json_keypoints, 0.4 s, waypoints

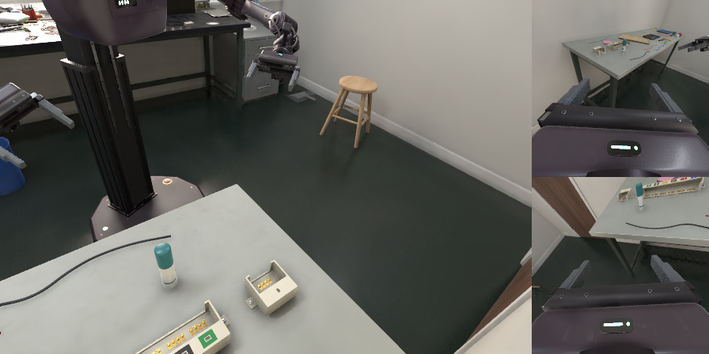R 249 -393 128, 86 18 -48, 5 -97 -25, 110. L 502 97 161, 23 -95 -23, -97 -24 3, 110. Base. Camera 865 -643 483, -33 70 -63, 88 48 7
{"right": {"points": [146.6, -413.6, 186.0, 246.0, -329.8, 144.5, 253.0, -455.3, 111.4]}, "left": {"points": [474.9, 210.5, 189.0, 439.3, 81.3, 163.0, 565.4, 112.7, 159.6]}, "base": [0.0, 0.0, 0.000]}

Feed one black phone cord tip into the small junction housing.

{"right": {"points": [144.9, -413.3, 186.3, 244.3, -329.5, 144.9, 251.3, -455.0, 111.8]}, "left": {"points": [472.8, 210.6, 190.1, 437.3, 81.5, 164.2, 563.4, 112.8, 160.7]}, "base": [8.4, -2.2, 0.013]}
